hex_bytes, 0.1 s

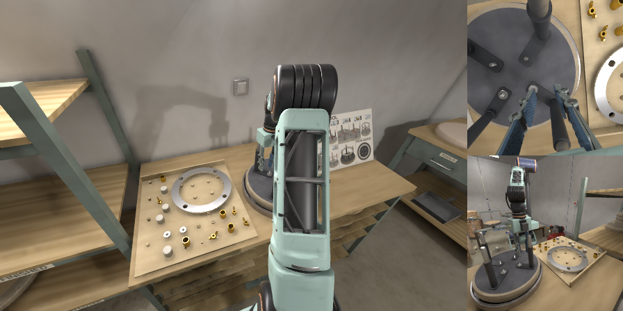R 146 529 617, 0 100 0, -91 0 -41, 39. Base. Camera 680, 0 61 79, 100 0 0

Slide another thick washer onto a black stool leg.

8479487FD800800800B2E800800800
